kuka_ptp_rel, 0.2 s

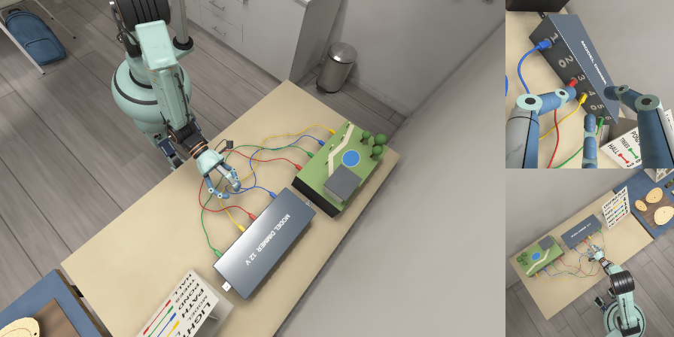R joints 21 35 131 -22 -61 66, 544 -135 145, 92 -2 -38, 17 -87 46, 45, tips 0 -30 147, 26 15 147, -26 15 147. Torso joints 280. Base. Camera 760 -341 880, -26 37 -89, 74 67 6

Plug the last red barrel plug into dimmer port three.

PTP_REL {A1 1.30, A2 -4.05, A3 3.91, A4 -1.45, A5 0.00, A6 0.41}
